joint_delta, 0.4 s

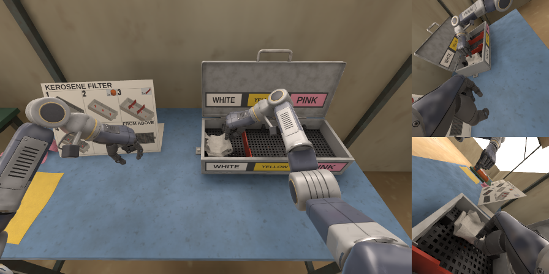R joints 9 62 -16 35 65 -90 -91, 636 -91 89, 11 25 -96, -3 97 24, 0, tips 15 38 125, 17 52 126, 7 45 63, -10 43 56, -22 42 51. L joints 61 61 -60 95 85 -90 -39, 471 235 162, 0 0 -100, -43 90 0, 17, tips 15 -24 124, 15 -70 126, 6 -44 74, -10 -40 66, -22 -39 59. Torso joints 552. Base. Head 0 45. Camera 116 1 616, 70 0 -71, 0 -100 0

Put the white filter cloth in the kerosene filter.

R513519494438489496464500t503529487i506471486m500500500r500500500l500500501 L500500500500500500500499t500500500i500500500m500500500r500500500l500500500 B500500500
